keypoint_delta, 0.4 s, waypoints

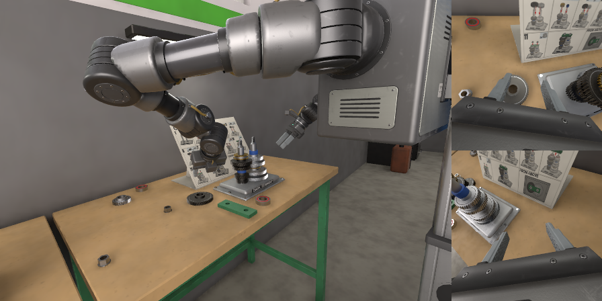R 259 226 1088, -71 71 0, 0 0 100, 76. L -92 251 793, -25 70 67, 94 -1 35, 62. Base. Camera 358, -1 22 98, 100 6 0

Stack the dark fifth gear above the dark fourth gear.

R500500499 L480540493489503499493502490 B500500500
